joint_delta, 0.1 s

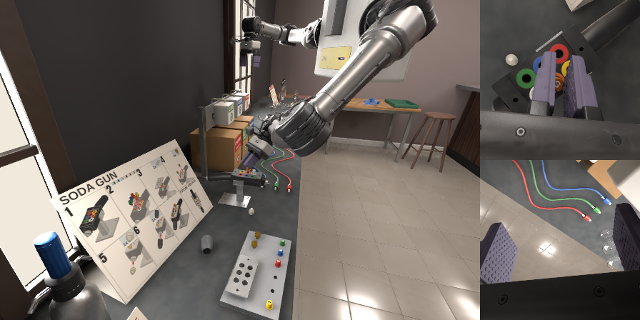R joints 25 93 -17 134 -83 91 16, 326 -402 510, 4 3 -100, 47 -88 -1, 94. L joints 49 20 -105 108 6 -101 -59, 397 68 177, 64 27 -72, 39 -92 0, 12. Torso joints 636. Base. Camera 517 824 549, -11 -90 -42, -99 11 1

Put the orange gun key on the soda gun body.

L497499498492497507501496 B500500500
